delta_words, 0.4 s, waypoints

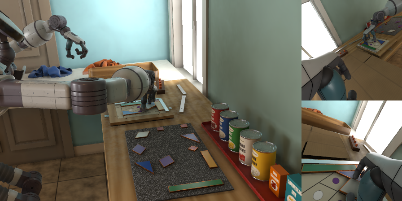R -53 618 1547, -12 98 17, 41 -10 91, 25, tips 24 26 134, 25 89 136, 9 55 79. L -467 420 1894, -3 98 -17, -99 0 17, 19, tips 25 -31 133, 25 -86 135, 9 -54 93. Camera 641, -2 35 94, 100 6 0

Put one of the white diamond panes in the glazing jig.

R down 1 away 1 tipnear 1 open 1t500498500i500501500m500499501 L right 0 open 1m499500499
